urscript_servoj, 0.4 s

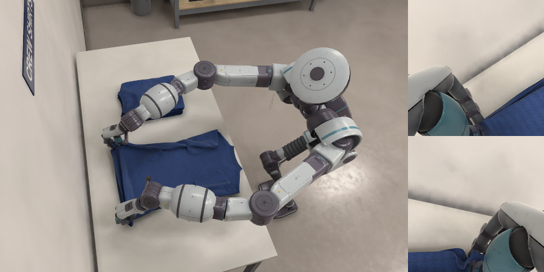R joints 126 21 -96 50 -119 69 -114, 1070 -206 51, -1 0 -100, 87 -50 -1, 0, tips 22 51 151, 30 71 154, 6 70 153. L joints 124 27 -89 55 70 -56 33, 1062 203 49, 0 0 -100, -100 1 0, 0, tips 23 -50 152, 29 -70 154, 6 -71 154. Torso joints 290. Base. Camera 980 808 1509, -21 -53 -82, -96 29 6
servoj([2.2055, 0.3608, -1.6688, 0.8661, -2.0816, 1.2038, -1.9891]) # right
rq_move(255) # right
set_thumb([0.022, 0.051, 0.151]) # right
set_index([0.030, 0.071, 0.154]) # right
set_middle([0.006, 0.070, 0.153]) # right
servoj([2.1565, 0.4764, -1.5554, 0.9566, 1.2158, -0.9836, 0.5743]) # left
rq_move(255) # left
set_thumb([0.023, -0.050, 0.152]) # left
set_index([0.029, -0.070, 0.154]) # left
set_middle([0.006, -0.071, 0.154]) # left
set_torso([0.290])
set_base([0.000, 0.000, 0.0000])

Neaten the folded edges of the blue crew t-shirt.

servoj([2.1795, 0.3505, -1.6760, 0.8423, -2.0927, 1.1792, -1.9768]) # right
rq_move(254) # right
set_thumb([0.023, 0.057, 0.149]) # right
set_index([0.030, 0.067, 0.152]) # right
set_middle([0.006, 0.069, 0.153]) # right
servoj([2.1374, 0.4663, -1.5759, 0.9337, 1.2165, -0.9454, 0.5745]) # left
set_thumb([0.024, -0.067, 0.145]) # left
set_index([0.029, -0.057, 0.149]) # left
set_middle([0.006, -0.065, 0.151]) # left
set_base([0.000, 0.000, -0.0001])
